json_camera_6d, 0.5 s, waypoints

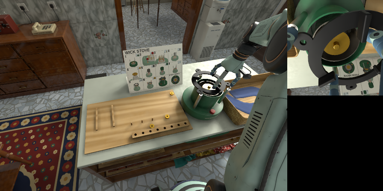R 404 -78 685, -14 62 77, -95 -29 7, 111, tips 0 -70 147, 52 25 151, -56 29 150. Base. Head -12 50. Camera 1534, 0 -64 -77
{"arm": {"position": [0.404, -0.078, 0.685], "rotation": [-0.265, 0.726, -0.635, -0.955, -0.291, 0.066], "gripper": 0.111, "thumb": [0.000, -0.070, 0.147], "index": [0.052, 0.025, 0.151], "middle": [-0.056, 0.029, 0.150]}, "base": [0.000, 0.000, 0.000], "head": [-0.211, 0.872]}

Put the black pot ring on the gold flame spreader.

{"arm": {"position": [0.432, -0.078, 0.693], "rotation": [-0.291, 0.725, -0.625, -0.946, -0.316, 0.074], "gripper": 0.096, "thumb": [-0.001, -0.031, 0.146], "index": [0.042, 0.007, 0.149], "middle": [-0.028, -0.004, 0.145]}, "base": [0.000, 0.000, 0.000], "head": [-0.212, 0.871]}
